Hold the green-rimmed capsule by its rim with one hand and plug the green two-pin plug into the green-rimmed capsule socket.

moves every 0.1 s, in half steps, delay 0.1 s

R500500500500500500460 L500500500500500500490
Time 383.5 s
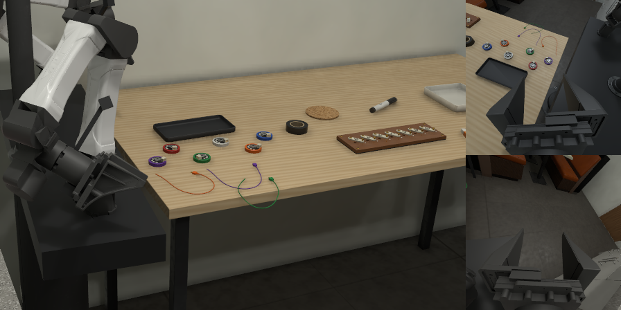C525 R473665572587548492508470405075 L438665725556557441438482424075

R507502511492490501460 L511496499504508501500
R518508526482474501463 L526490495510518500500
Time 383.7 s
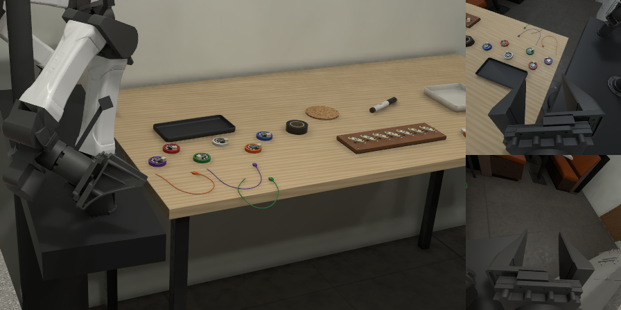C525 R474666572587548493510469406039 L438665725555558440437482424065

R530512546468456503500 L550488491517530501500
R541514562458440503500 L570490488523542500500
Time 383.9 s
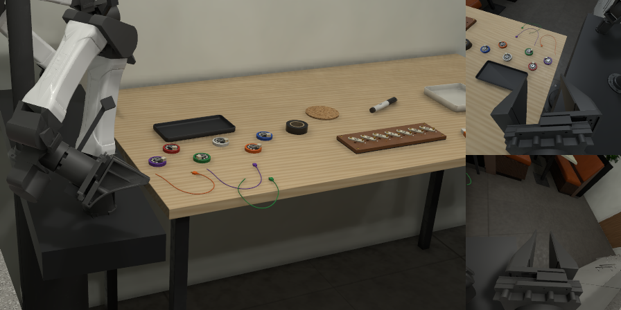C525 R476667576587549500522461411025 L442664724550561438430485430065

R547514570453432499500 L582498485526548500500
R548514575452430496500 L589508483526550500500
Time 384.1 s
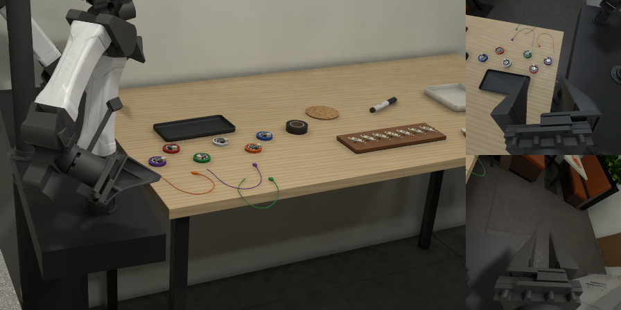C525 R480668582586550511540448425025 L449663723540566436420491440065

R550516579453428492500 L591524477524552501500
R549516581453426489500 L593534471522554502500
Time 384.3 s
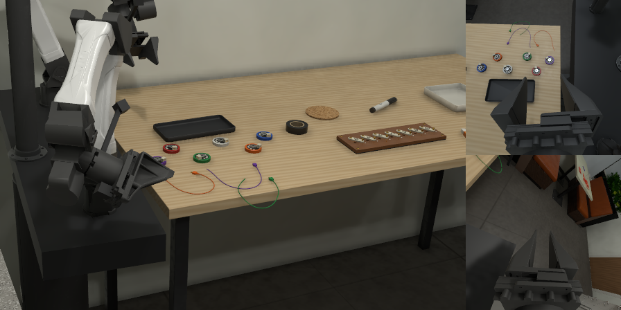C525 R485670589582552523555437445025 L457664721529571436411494454065

R548516578455426486500 L591544464521554499500
R547514577456426481500 L589552460521554499500
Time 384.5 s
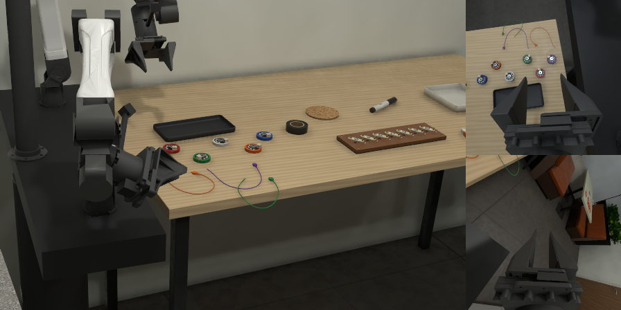C525 R490673596576555534564429470025 L466668718518575436405497470065

R548512578458426475500 L583560458520554497500
R547512580462424473500 L578568454518554499500
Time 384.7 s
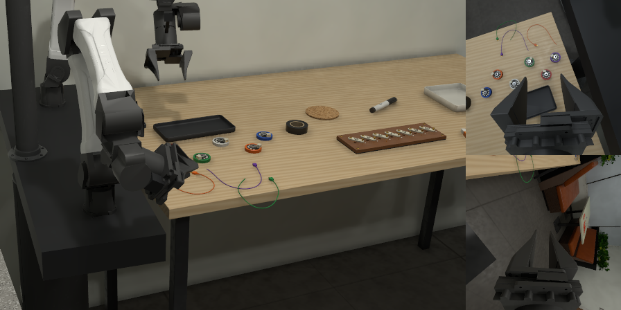C525 R494674602571556544563422497025 L474673714508579439401500487065

R547514580464424472500 L571578451518554499500
R546518578465426473500 L565586449517554498500
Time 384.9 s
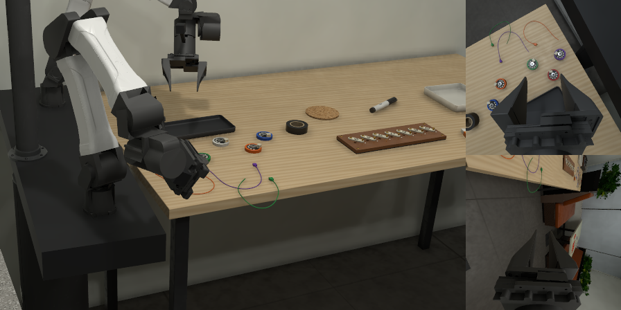C525 R498676609564556554554418521025 L481679710498582443400501504065

R548520575465426470500 L558590448516554499500
R548522572466426466500 L552592449514552498500
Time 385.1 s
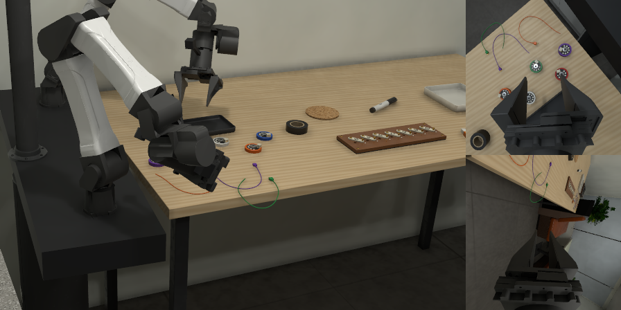C525 R502678616555557562539418542025 L487687705490585449402501521065

R548522572468426463500 L540584455513546500500
R548524572471426462500 L524566463510534500500
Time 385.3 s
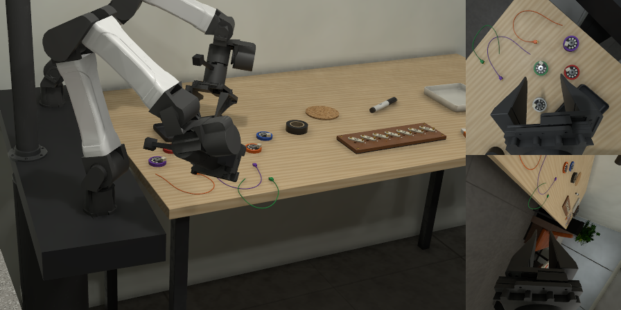C525 R507680623545558568517420557025 L492695701483587454407501536065

R549524574475426460500 L511542476506522502500
R548526572478426460500 L504522488
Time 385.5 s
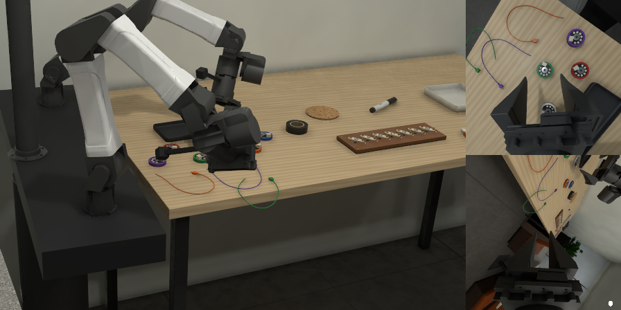C525 R511683629535559573492424565025 L493699698479588458410500543065

R546526571482426458500
R547528570483426457500
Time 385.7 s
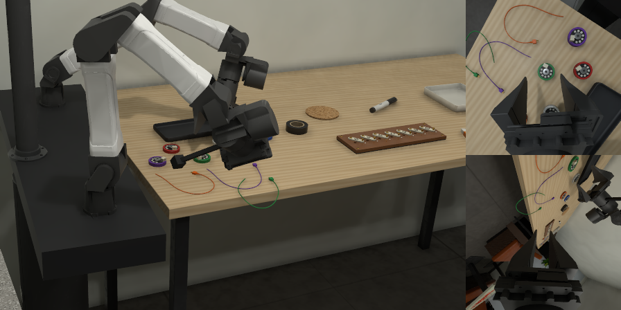C525 R515684636525559577466431564025 L494700698479588458410499545065

R546530568487426457500
R541532567489426459500
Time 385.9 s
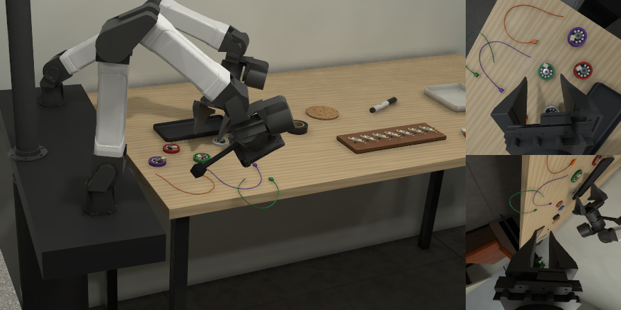C525 R519687642514560579441441555025 L494700698479588458410500544065

R541532567493428457500
R541534567496428456500
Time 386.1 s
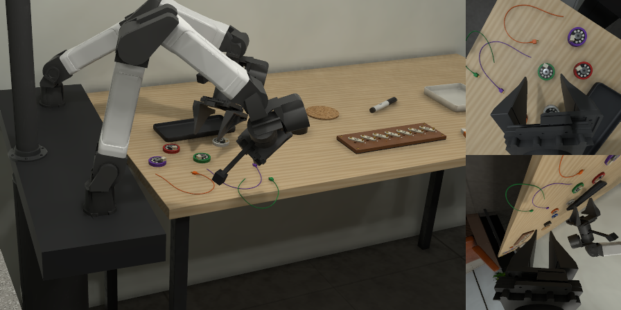C525 R523690648504561579422452540025 L494700697479588458410500545065

R541534567499426456500
R543534569501424456500
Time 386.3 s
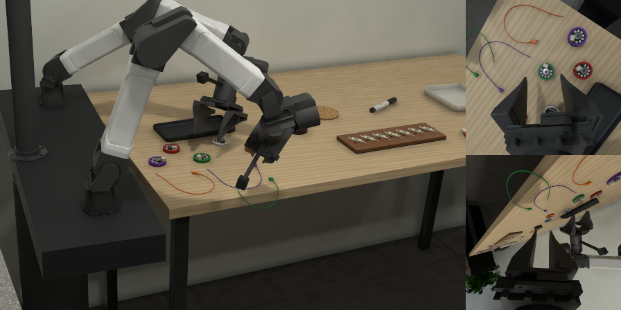C525 R528693654494561579408465520025 L494700698479588458410499545065

R543534571506424456500
R542536570510426457500
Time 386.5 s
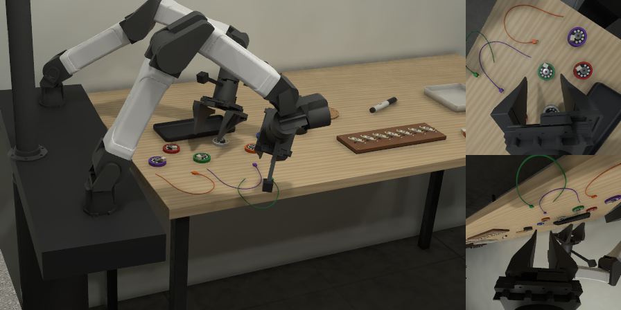C525 R532696661484562577402479496025 L494700697479588458410499545065

R536532561510436465500
R526528545506450472500
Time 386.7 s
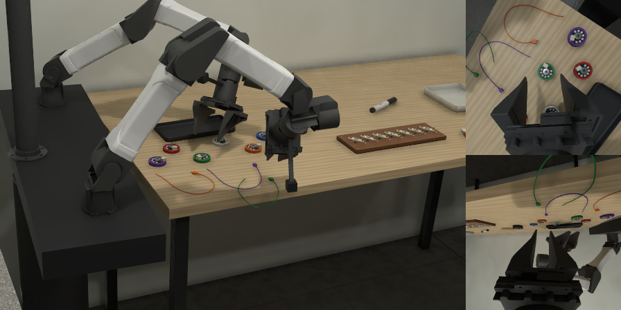C525 R536699667475562574404492474025 L494700697479588458410500545065

R515518527502470484500
R507512513502486491500
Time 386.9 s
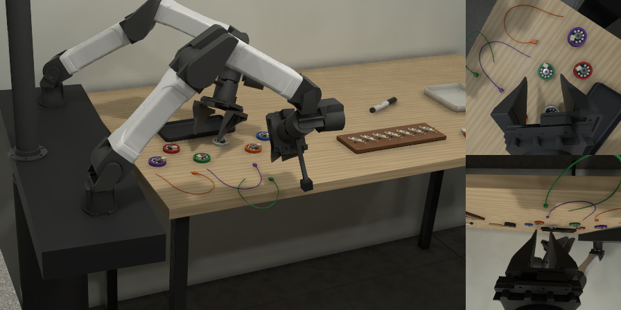C525 R537700669470563572407499463025 L494700698479588458410500544065

hold
hold
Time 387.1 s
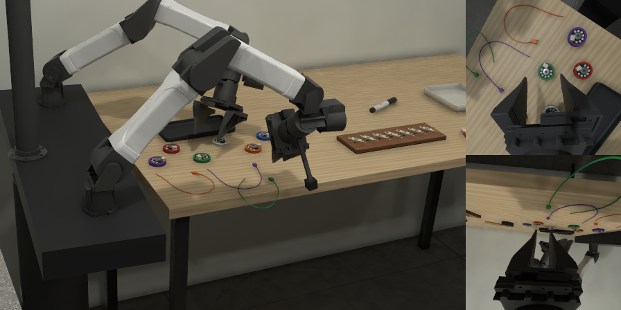C525 R538700670470563572408500462025 L494700697479588458410499545065

R498510503499498502500 L500510500
R494534508496498502500 L496532495
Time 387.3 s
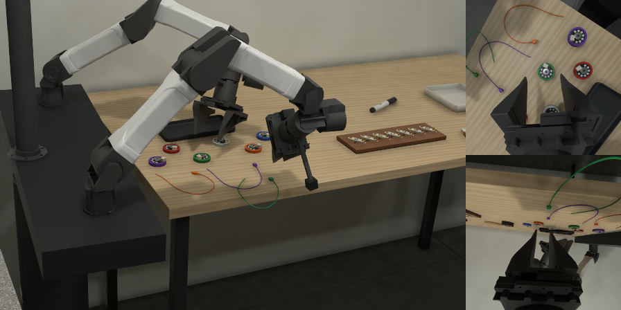C525 R538701670470563572408500461025 L494700697478588458410499545065

R489560514495498504500 L492554491500500503500
R488568516494498505500 L489562489
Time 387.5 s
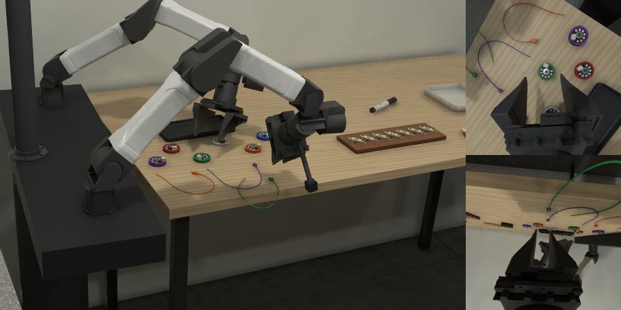C525 R537705671469564570408499461025 L493704697479588458411500545065

R486560512495496504500 L489554489
R489542507496498502500 L492538491
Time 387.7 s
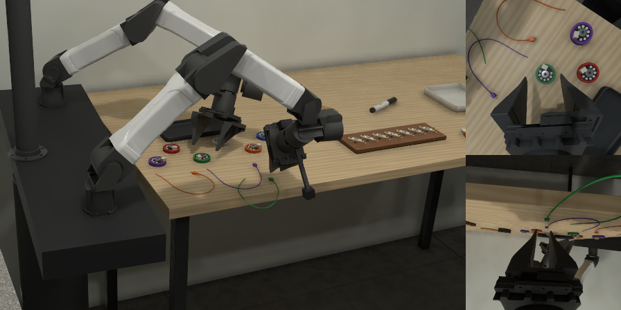C525 R536711673468565569408497460025 L492709696478588458411499545065

R492528504 L494526495
R498518503
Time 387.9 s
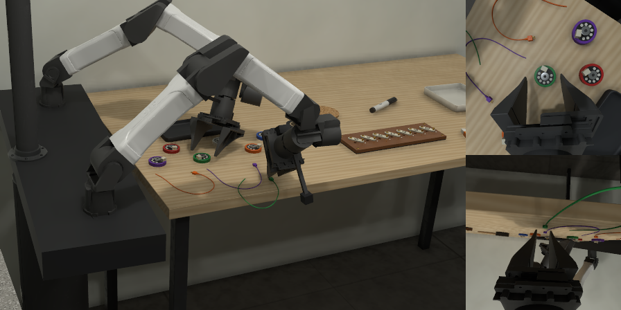C525 R535713673468565569409497460025 L492711695478588458411499545065

L497510498499500504500
R496510499498500503500
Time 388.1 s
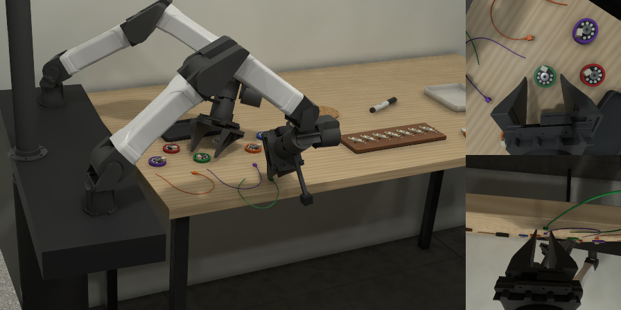C525 R535714673468565569409497460025 L492711696478588458411499545065

hold
hold
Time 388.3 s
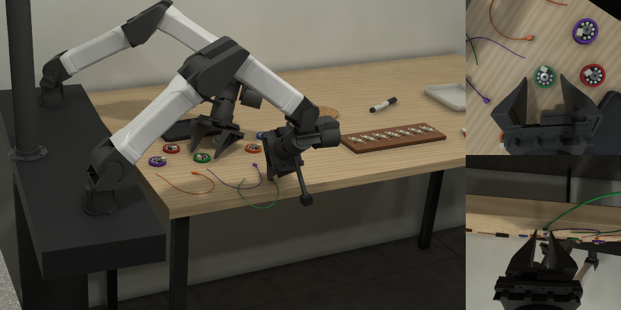C525 R535714673467565569409496460025 L492712695477588458411498545065

R498508503500498500500 L496506495
R496510505502500501500 L494510495
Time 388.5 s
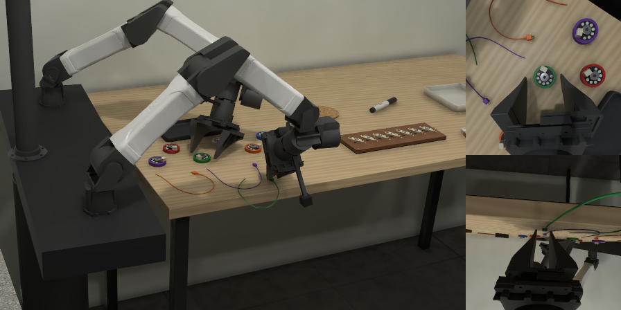C525 R535714673467565569409496459025 L492712695477588458411498545065

R495510504502500501500 L492514497
R495512504 L494510498499498502500
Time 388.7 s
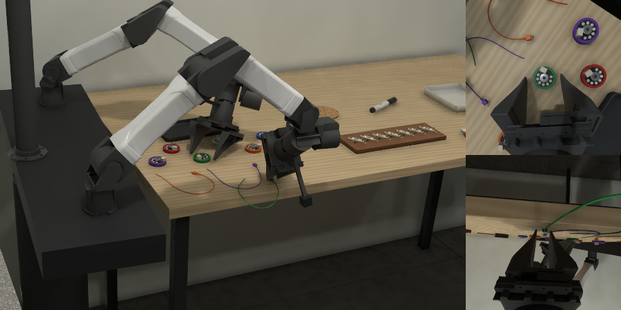C525 R535714674467564569409497460025 L491713695477588458411498545065

R494512501 L497506498
R494510501500500503475 L496506495499500502473
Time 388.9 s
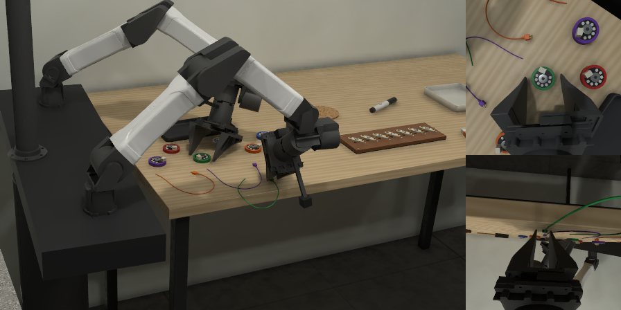C525 R535715673467564569409497460025 L491713695477588458410498544065

hold
hold
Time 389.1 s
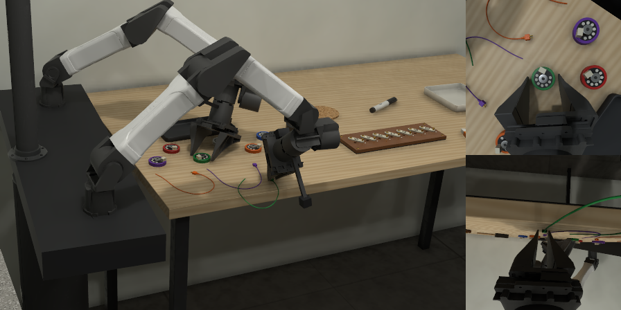C525 R535715673467564569409497460009 L491714695477587457410498544044

hold
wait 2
R493484502500502500500 L497506498499500502490
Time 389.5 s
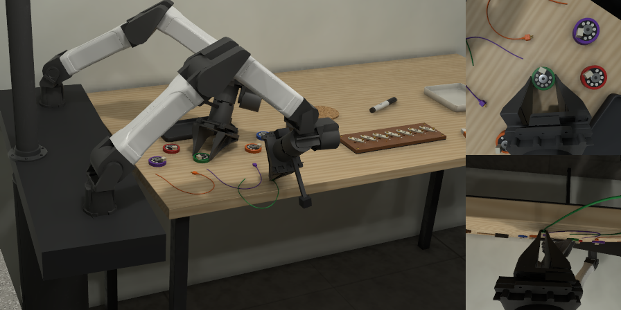C525 R535715674467564569409497460009 L491714695477588457410498544044

R489456504498508499500
R475424506498520499500 L496506495
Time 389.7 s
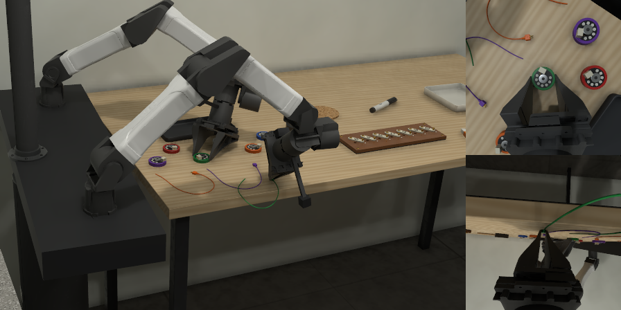C525 R534712674468565569408496461009 L491713695477587457410498544044

R460408509500530497500
R446416511501540496500
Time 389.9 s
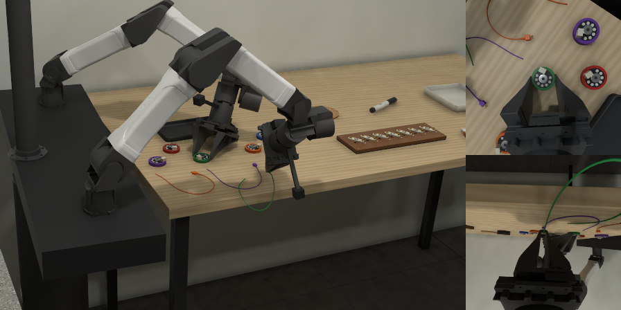C525 R530705674475565572405496470009 L491714695477587457410498544044

R433440511501548496500
R427468507498552499500
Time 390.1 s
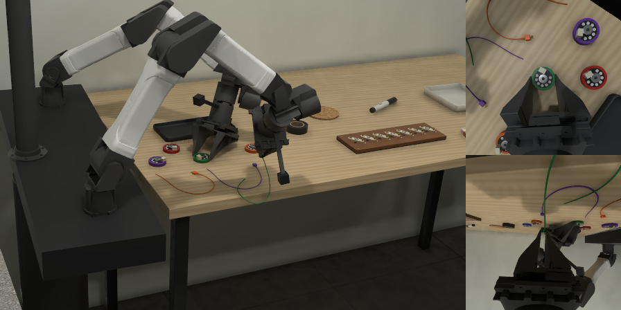C525 R525698676487565575401499484009 L491714695477587457410498544044

R424488500497552500500
R426500498497552500500
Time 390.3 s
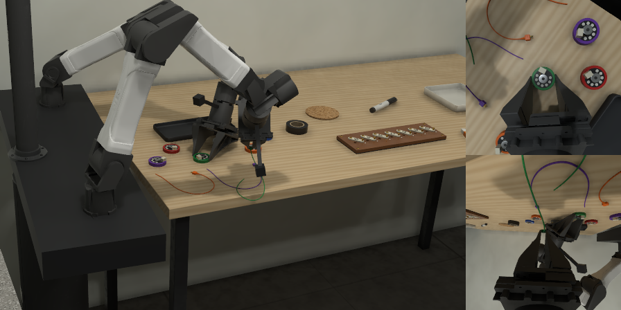C525 R518696676500565576400499501009 L491714695477587457410498544044

R427506499498554499500
R428514502500554497500
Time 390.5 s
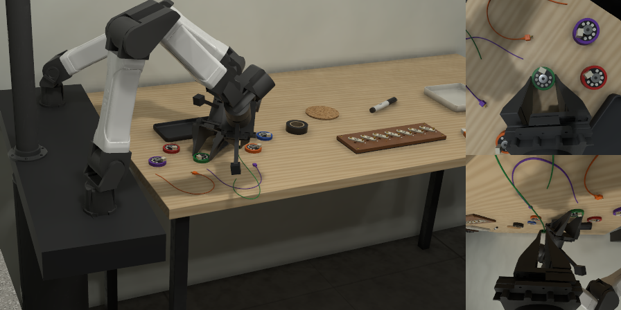C525 R511697676513566574402499518009 L491714695477587457410498544044

R428524505500554497500
R429536511498552499500
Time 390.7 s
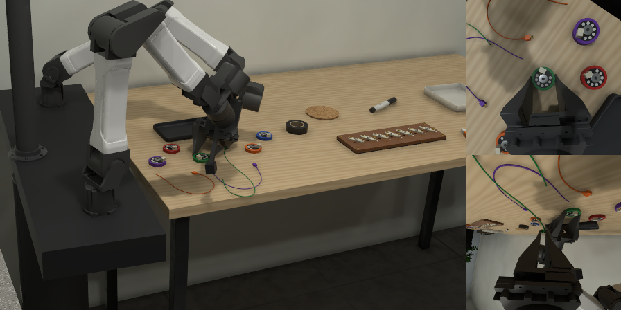C525 R504699677526566571406500535009 L491714695477587457410498544044

R429544516497552500500
R433546521497554498500
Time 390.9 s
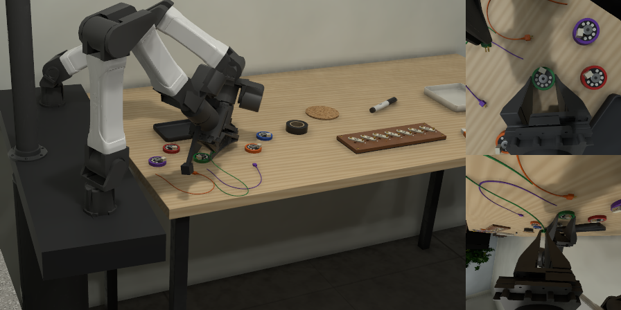C525 R498703678537566565413500550009 L491714695477587457410498544044

R436542524498550496500
R450534522498540499500
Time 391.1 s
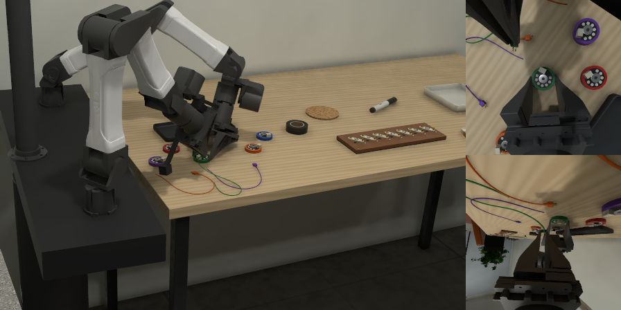C525 R492707681549566557423502564009 L491714695477587457410498544044

R468526516498528499500
R484514511
